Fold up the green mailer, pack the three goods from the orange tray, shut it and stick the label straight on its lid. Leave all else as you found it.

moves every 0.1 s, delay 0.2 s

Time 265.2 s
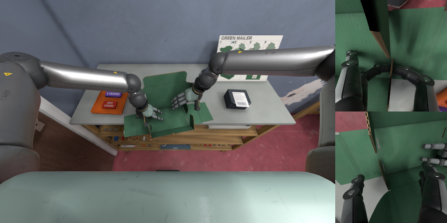C557 R528640354474596510404476483126t500426646i523575647m500573647r477574646e606541312 L472658342506599514401508490000t500510627i523416643m500495632r477418644e404552317 E500557

R504495494488507509500t500509500i500492500m500491500r500491500 L500498499
R505495492486508510500t500510500i500490500m500490500r500490500
R505496491485508510500t500510500i500490500m500490500r500490500
R504496492485508511500t500508500i500490500m500490500r500490500
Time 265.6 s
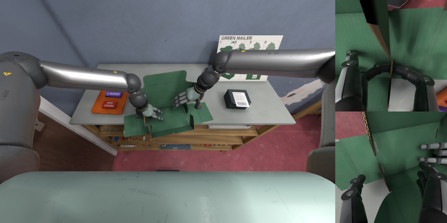C557 R529639352468595503406468492119t500431645i523568647m500567647r477568647e609542310 L473658342506599513401508490000t500510627i523416643m500495632r477418644e405552317 E500557

R504495492485508511500t500506500i500490500m500490500r500489500
R504496491485508510500t500505500i500489500m500489500r500489500
R504496492485508510500t500506499i500489499m500489499r500489500
R504496492485508510500t500507499i500489500m500489500r500489500
